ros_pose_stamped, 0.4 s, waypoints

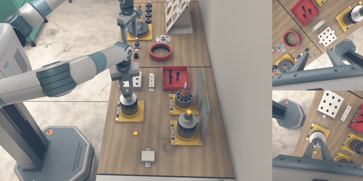R 637 -13 172, 0 0 -100, 97 26 0, 29. L 638 306 251, 0 0 -100, -51 -86 0, 80. Base. Camera 783 -798 1094, -8 65 -76, 100 5 -6
right_pose: {position: {x: 0.6373, y: -0.0132, z: 0.1721}, orientation: {x: -0.607, y: -0.794, z: 0.001, w: 0.001}}
right_gripper: {position: 0.0292}
left_pose: {position: {x: 0.6376, y: 0.3057, z: 0.2510}, orientation: {x: -0.965, y: 0.264, z: 0.000, w: 0.000}}
left_gripper: {position: 0.0802}
base: {forward: 0.0000, left: 0.0000, turn_left: 0.000}

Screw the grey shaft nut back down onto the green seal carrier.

right_pose: {position: {x: 0.6384, y: -0.0142, z: 0.1721}, orientation: {x: -0.607, y: -0.794, z: -0.001, w: -0.002}}
right_gripper: {position: 0.0463}
left_pose: {position: {x: 0.6380, y: 0.3055, z: 0.2509}, orientation: {x: -0.965, y: 0.264, z: 0.000, w: 0.000}}
base: {forward: 0.0000, left: 0.0001, turn_left: 0.000}
